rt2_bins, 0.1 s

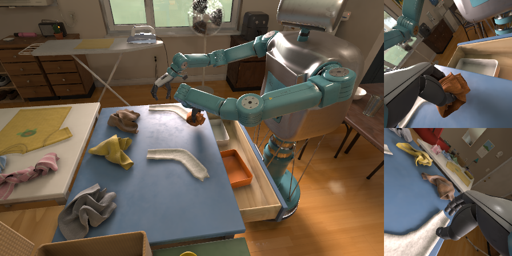R 682 -221 199, 8 2 -100, 98 17 9, 45, tips 15 17 124, 21 77 125, 4 77 125. L 521 -31 169, 0 0 -100, 51 86 0, 11, tips 15 -33 124, 21 -60 126, 4 -58 125. Base. Camera 672 791 785, -12 -77 -63, -99 15 1

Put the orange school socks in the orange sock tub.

0 128 128 128 128 128 128 136 128 128 128 128 128 128 128 128 128 128 130 129 128 128 129 230 128 128 128 128 128 128 128 128 128 128 128 128
